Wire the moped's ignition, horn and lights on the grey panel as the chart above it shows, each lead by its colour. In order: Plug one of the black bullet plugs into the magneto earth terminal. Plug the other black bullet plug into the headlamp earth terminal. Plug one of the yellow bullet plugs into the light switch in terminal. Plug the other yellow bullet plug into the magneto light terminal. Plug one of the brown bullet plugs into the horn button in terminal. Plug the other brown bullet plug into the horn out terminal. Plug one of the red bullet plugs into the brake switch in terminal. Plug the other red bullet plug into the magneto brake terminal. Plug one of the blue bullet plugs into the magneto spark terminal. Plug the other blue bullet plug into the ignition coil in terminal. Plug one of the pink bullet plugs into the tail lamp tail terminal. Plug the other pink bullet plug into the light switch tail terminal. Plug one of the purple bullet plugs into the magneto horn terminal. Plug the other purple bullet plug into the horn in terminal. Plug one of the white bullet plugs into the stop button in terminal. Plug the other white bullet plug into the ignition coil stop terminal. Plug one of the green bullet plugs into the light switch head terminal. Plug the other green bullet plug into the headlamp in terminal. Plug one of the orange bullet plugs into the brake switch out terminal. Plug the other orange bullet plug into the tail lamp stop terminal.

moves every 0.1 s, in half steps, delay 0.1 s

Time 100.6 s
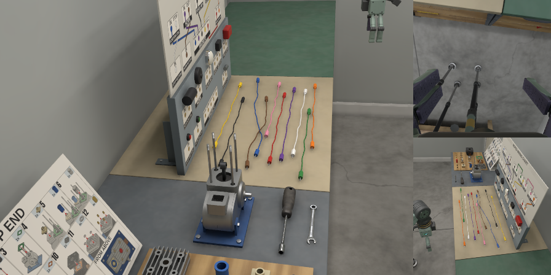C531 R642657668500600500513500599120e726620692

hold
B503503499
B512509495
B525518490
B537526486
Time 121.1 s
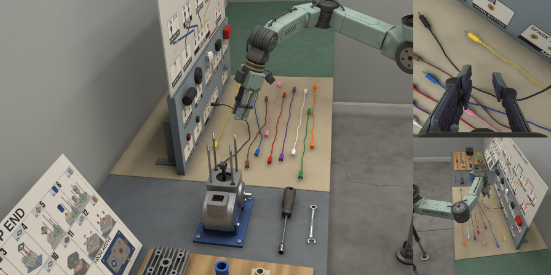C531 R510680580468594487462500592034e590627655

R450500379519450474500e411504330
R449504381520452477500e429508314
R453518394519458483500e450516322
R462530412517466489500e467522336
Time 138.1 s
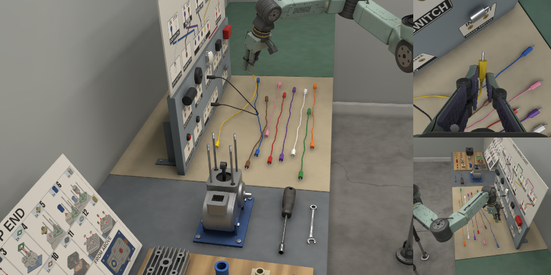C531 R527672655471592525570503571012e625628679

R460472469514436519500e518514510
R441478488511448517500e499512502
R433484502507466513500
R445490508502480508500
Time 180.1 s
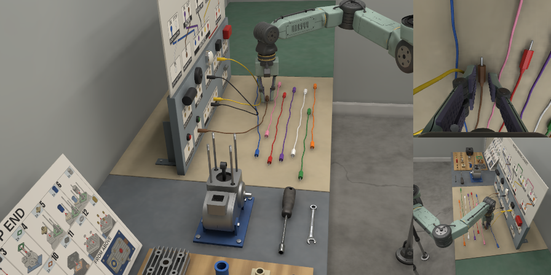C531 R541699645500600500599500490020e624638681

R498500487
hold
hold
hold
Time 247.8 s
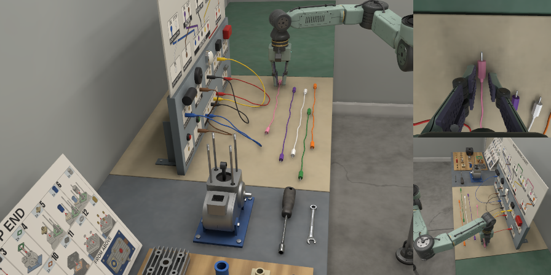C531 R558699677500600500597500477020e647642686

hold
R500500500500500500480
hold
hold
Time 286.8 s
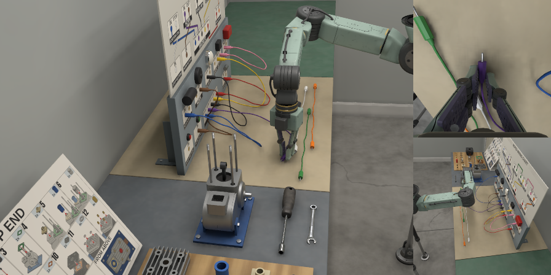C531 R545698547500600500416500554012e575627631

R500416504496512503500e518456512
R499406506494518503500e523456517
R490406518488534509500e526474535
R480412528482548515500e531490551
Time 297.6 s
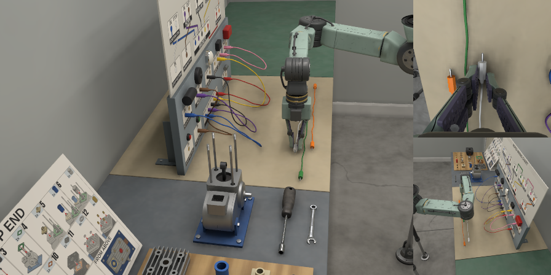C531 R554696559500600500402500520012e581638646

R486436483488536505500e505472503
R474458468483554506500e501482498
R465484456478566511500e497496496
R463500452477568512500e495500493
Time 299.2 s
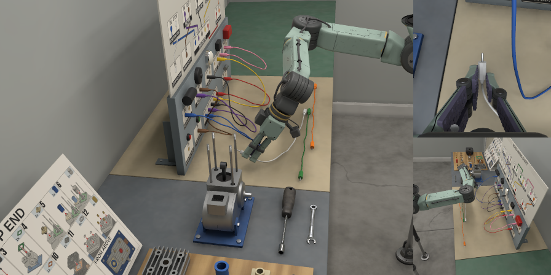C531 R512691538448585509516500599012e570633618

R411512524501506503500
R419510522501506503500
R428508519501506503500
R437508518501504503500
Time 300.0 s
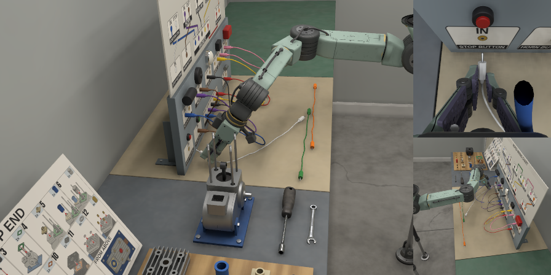C531 R486694544446583514524500597012e568637612

hold
hold
R495500502
R487500502
R483498502
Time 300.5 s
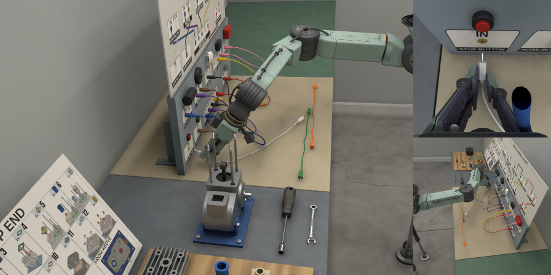C531 R485694545446583514524500597012e568637612

R485498503
R484498505
R484500505
R487500502
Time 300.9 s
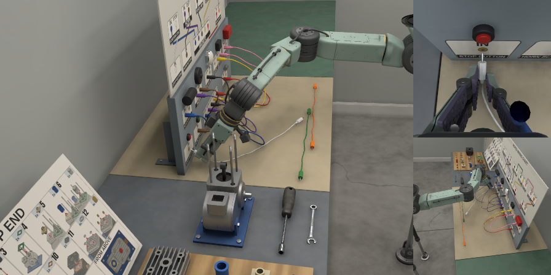C531 R481693545446583514524499597012e567638610

R492500502499500502500
R495498502
R497496501500498504500
R502490501502498508500
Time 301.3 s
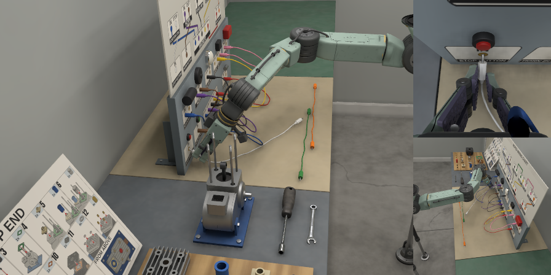C531 R480694546445583513524500597012e567638610

R504486500504498514500
R504480500503498515500e504484514
R504478500504498518500e506478515
R500478500504498518500e505484512
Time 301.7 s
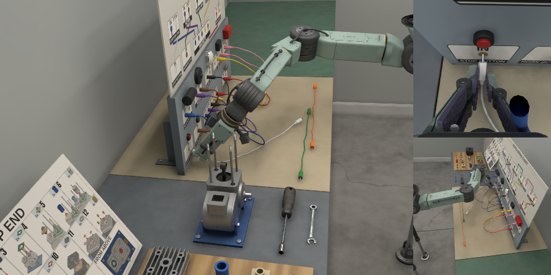C531 R481692545440579514522500597012e568637612

R497482501503498515500
R495486502501498510500
hold
hold
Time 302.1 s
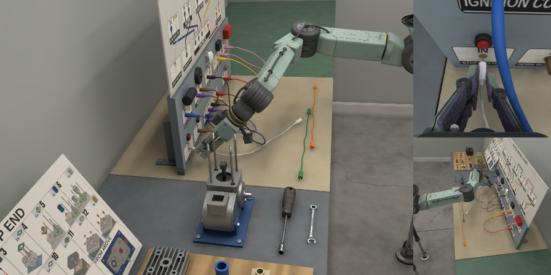C531 R482690545433573515521500598012e568635614

hold
hold
R496502500
R496504500
R492504502
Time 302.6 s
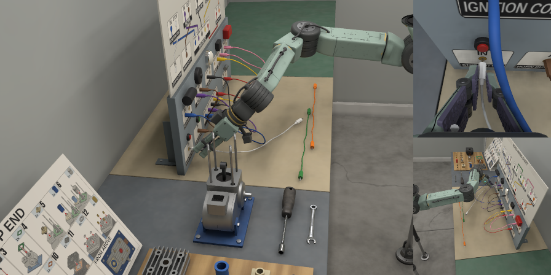C531 R481689546432572515521500598012e568635614

R487502502
R484502505
R482504504
R479504505
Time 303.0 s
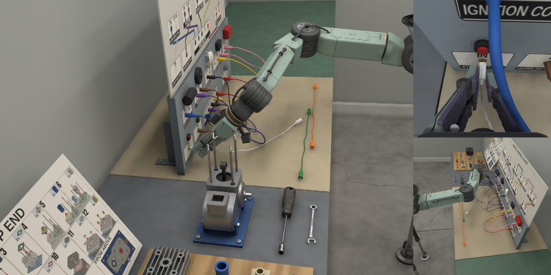C531 R480689546433572515521500598012e568635614

R477504505
hold
hold
hold
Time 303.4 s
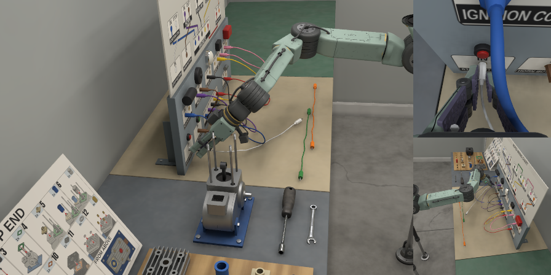C531 R479689546433573515521500598012e568636613

hold
R495502502
R500500500
R502500501
hold
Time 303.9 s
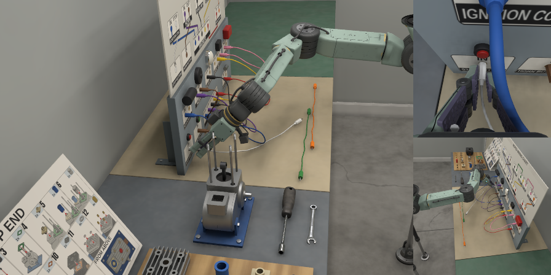C531 R479689546432572514521500598012e568636614

R500500500
hold
R500500500500500500510
hold
hold
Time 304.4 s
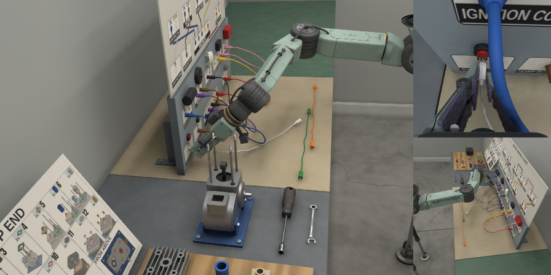C531 R479689546432572514521500598014e568636614

hold
R503500499
R508498498
R516492495e502486501
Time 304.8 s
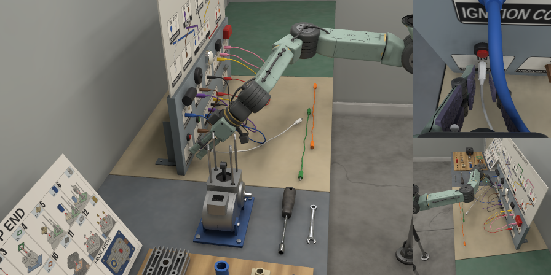C531 R480689546432572514521500598022e568636614

R536486493500502500500e503482504
R557480488501504498500e504476505
R579480482499510497500e504480502
R590482479498514495512e503478495
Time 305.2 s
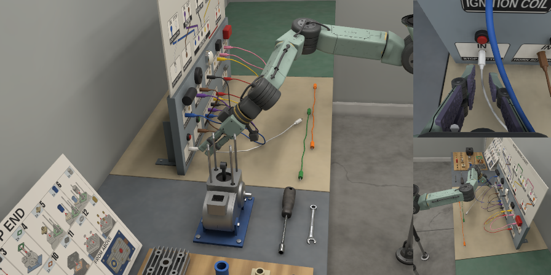C531 R488686544433572516523500597022e569632615

R600490475499518493500e501484487
R609490473498520492522e498488478
R616490473498524492500e498488471
R618490476497526489500e497490469
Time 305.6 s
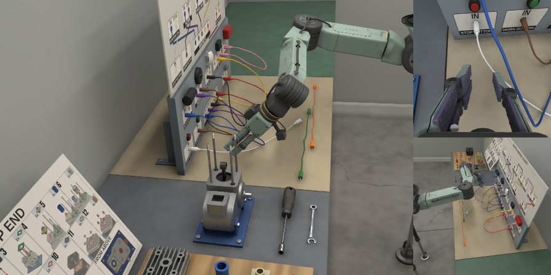C531 R509684539438575522535501594039e569629613

R623490488495536488500e501472464
R620492507493548484500e505464471
R595492534489560483500e511456492
R567494557484566480500e511474522
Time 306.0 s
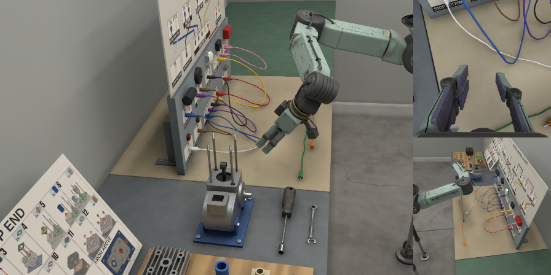C531 R533682538452581534559501581044e570624608

R545496575481570480500e515476547
R538496580480572482500e520476563
R534494583478572486500e525484575
R533496580476570489500e527502588
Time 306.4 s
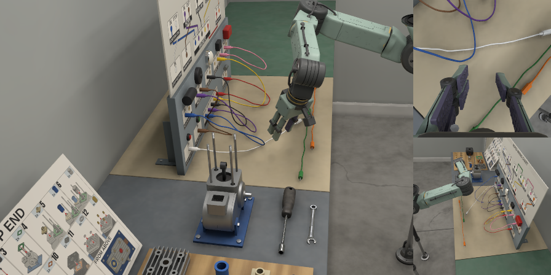C531 R543680553480590539590501544044e573618616

R530498578476570494500e532508595
R530496574477568496500
R527496563480558498500
R520498547485540498500e537496561
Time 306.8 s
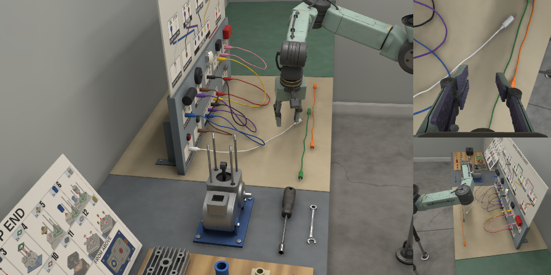C531 R549680569500596527600501497044e580618635

R514498540488534500500e555432537
R514498540488534500500e576378519
R514496540487534502500e583376507
R508498527492522502500e553430504
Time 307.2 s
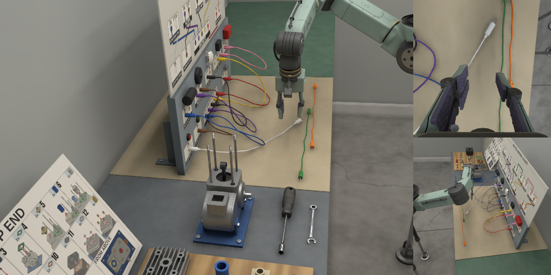C531 R553679577505598517596500472044e591606644

Re520480502
hold
hold
hold
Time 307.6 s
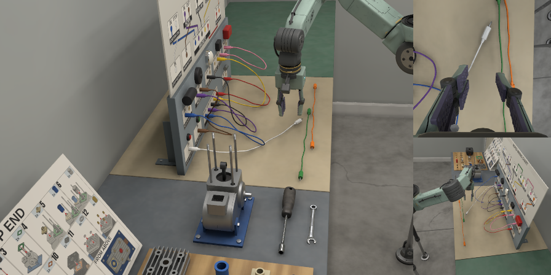C531 R553679580505599515594500466044e598598645

hold
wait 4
R501502503498500499489
R504508509497502501500
R509514521495502502500
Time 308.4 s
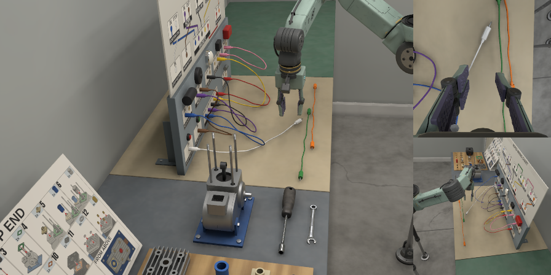C531 R553679580505599514594500466040e598598645

R517526539492502502500e529526555
R525536555488502505500e540552581
R527544563485502506500e546574594
R526544560486502504500e553570586
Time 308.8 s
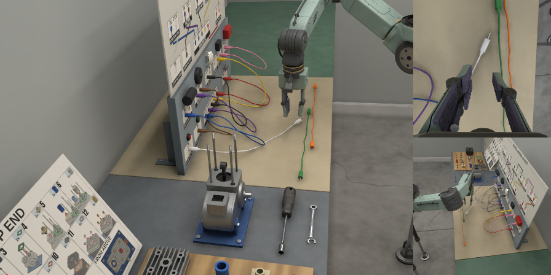C531 R557685589503600507593500464033e603603655

R521548548489502503500
R516550534492502502500
R508544518
R503536506
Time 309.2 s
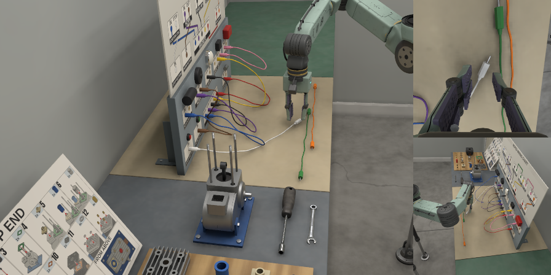C531 R561696598500600500593499463033e613616670

R500522500
R500510500
R500502500
hold
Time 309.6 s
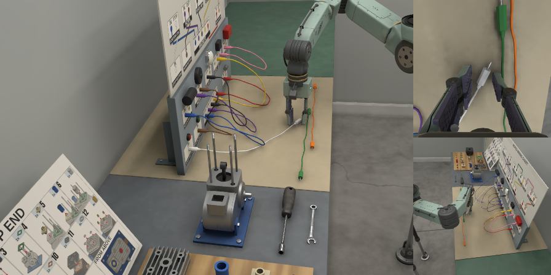C531 R561699598501600500593499463033e612618670

R498500499500500500483
hold
hold
hold
hold
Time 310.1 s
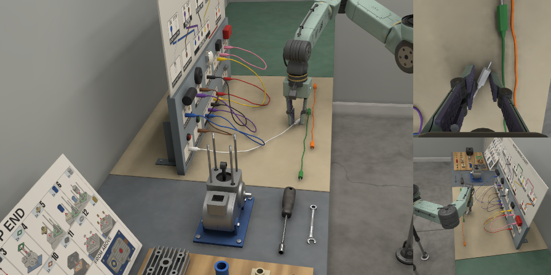C531 R561699598501600500593499463020e612618670

hold
R499500502
hold
R498500499
R498500492
R495500488
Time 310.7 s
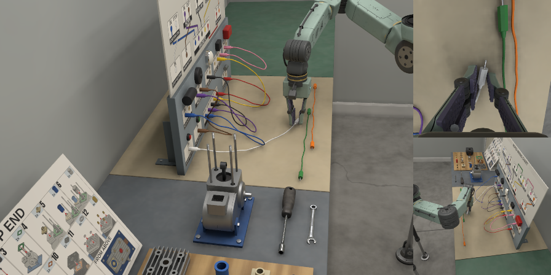C531 R561699598501600500593499463016e612618669

R494500485e486492488
R495500488e490490490
R498500495
hold
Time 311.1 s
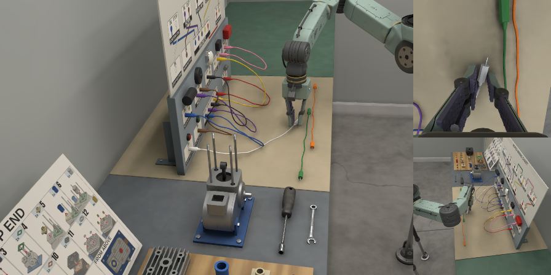C531 R560699595501600500593499463016e610617668

R502500501500500500484
R500500500
hold
hold
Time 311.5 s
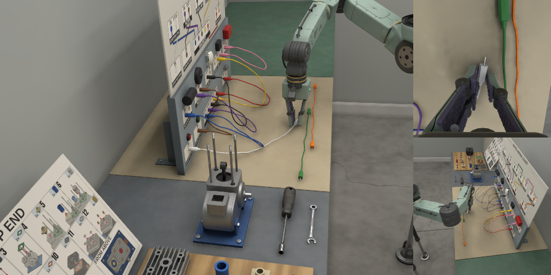C531 R560699595501600500593499463013e610617668

hold
hold
hold
hold
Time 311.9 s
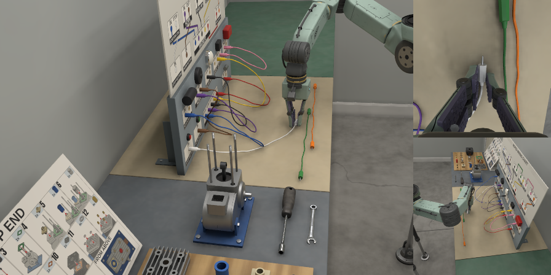C531 R560699595501600500593499463012e610617668

R500494500
R500482500500498500500
R500458500502494501500
R497436496504488500500
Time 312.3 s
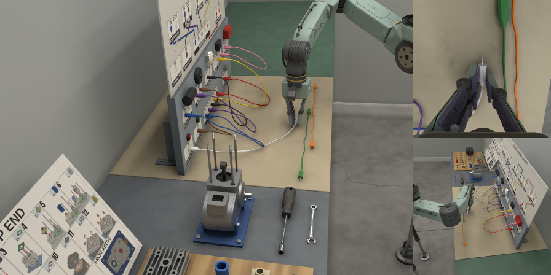C531 R560698595501600500593499463012e610616668

R484424480511470497500e470494476
R469424458516452495500e436498451
R454436438521440495500e409506429
R449450431523436499500e407508416
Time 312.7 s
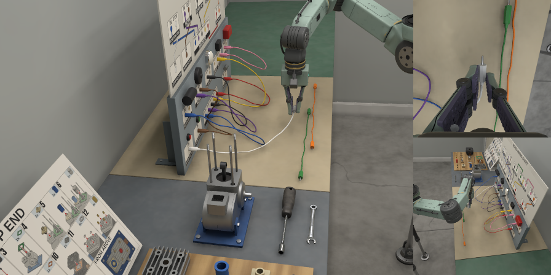C531 R557683591501600506598500483012e605614663

R445458426524434502500
R443458425522434505500
R443458425520434509500
R445460426519434511500
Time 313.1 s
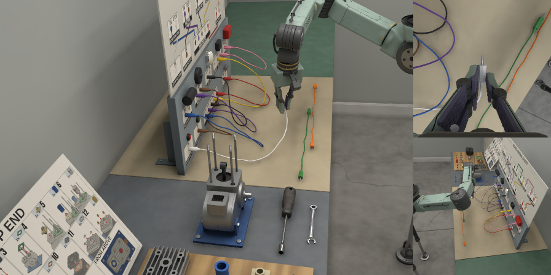C531 R546674577494597522596499528012e588613645

R445460426520436513500e471474425
R441458424519434515500e478474428
R439462428515436518500
R434466434513436518500e477516462
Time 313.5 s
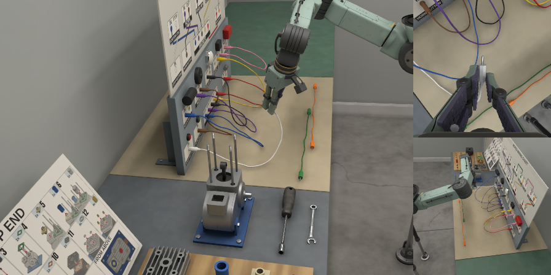C531 R534665561475592528573499568012e581609629

R413476447508440518500
R397490468506452517500
R392504493504466514500
R400514511501478510500e492524502
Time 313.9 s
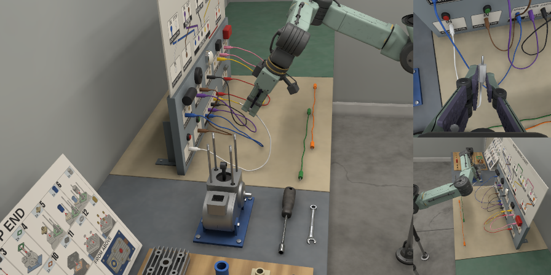C531 R517660550454586521540499592012e577612622

R406520521499484506500e493524505
R417520523500488504500e492522502
R430518519500492504500e493520501
R440516517500494504500
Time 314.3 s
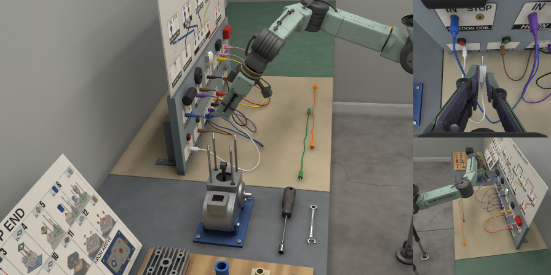C531 R498663553448584515527499596012e575617622

R457510513501494503500
R473506508499496502500
R489504503
R496502503
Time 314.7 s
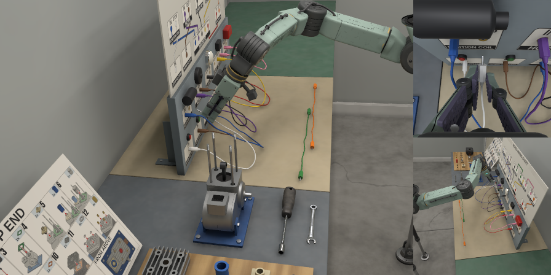C531 R488665555446583513523500597012e573620621

hold
hold
R492498502
R484496505
R479494505
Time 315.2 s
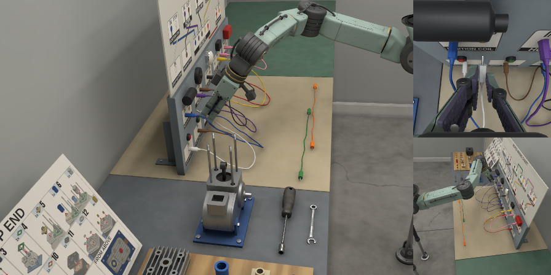C531 R488665556446583513524500597012e573621621

R479494505
R481496505
R484500505
R487500502
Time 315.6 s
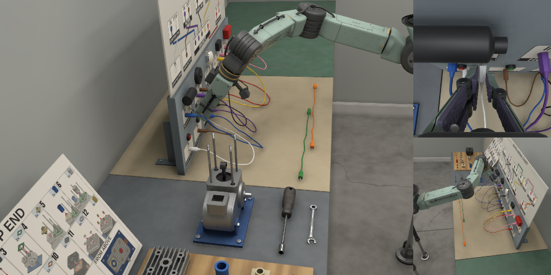C531 R483664557446583513524500597012e572622619

R490500501
R493498501501500503500
R495496502502498505500
R497492501501498510500
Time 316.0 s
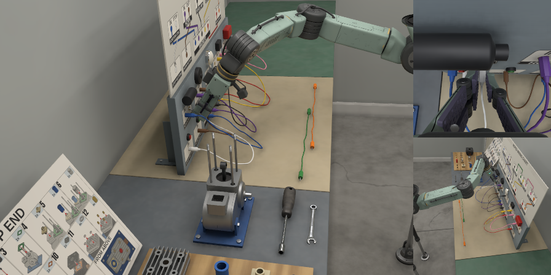C531 R482664557446583514524500597012e572622618

R500488500503498515500e508484514
R502482501504498518500
R502476501504496518500
R499476502504496518500
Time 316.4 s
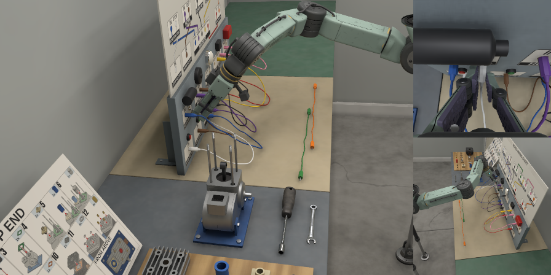C531 R483664557440579514523500597012e573620621

R495484502503498515500
R495490502
R496490500501500507500
R496492500
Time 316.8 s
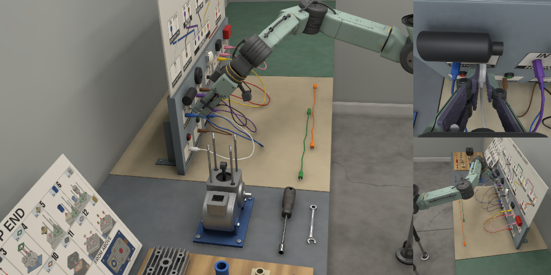C531 R483661557434574515521500598012e574619623

hold
hold
R492496502
R485498506
R481498505
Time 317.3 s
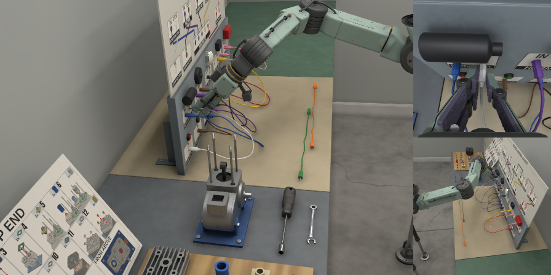C531 R483661557433573515521500598012e574619623

R481498505
R478500506
R476500507
hold
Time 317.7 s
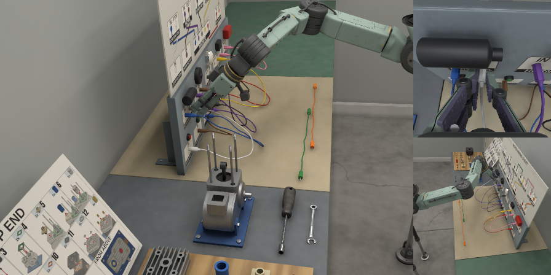C531 R481661557433573515521500598012e574619622

hold
R492500502
R500498500
R502498501e504492505
